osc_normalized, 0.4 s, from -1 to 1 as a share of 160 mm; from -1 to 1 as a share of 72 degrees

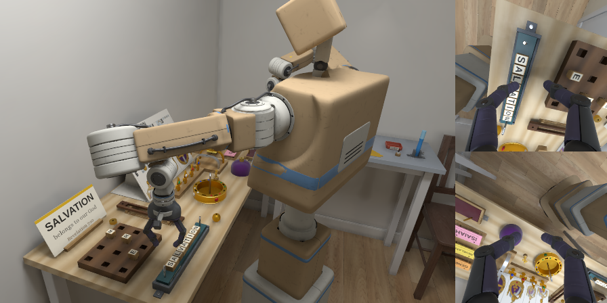R 323 -279 220, 0 0 -100, -77 63 0, 34, tips 0 -26 146, 0 25 147. L 227 385 96, 0 0 -100, 75 66 0, 41, tips 0 29 146, 0 -28 146. Base. Camera -357 808 725, 59 -69 -42, -75 -66 4

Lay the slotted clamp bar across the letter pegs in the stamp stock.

[0.005, -0.003, -0.002, 0.000, 0.000, 0.000, 0.46, 0.000, 0.000, 0.000, 0.000, 0.000, 0.000, 0.607, -0.274, -0.002, 0.000, 0.004, 0.661, 0.21, 0.000, 0.000, 0.000, 0.000, 0.000, 0.000, 0.000, 0.000, 0.000]
